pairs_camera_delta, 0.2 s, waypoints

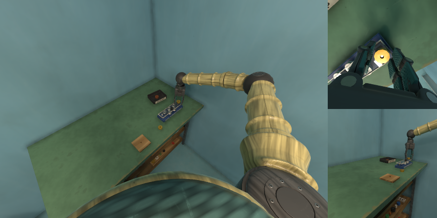R 129 -70 1119, 0 68 73, 98 14 -12, 42. Base. Camera 841, 0 -68 -73

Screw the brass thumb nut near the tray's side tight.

position x=-1 y=+0 z=+1 rotation rx=+0.4 ry=-33.1 rz=-35.3 | base forward=+0 left=+0 turn_left=+0.0
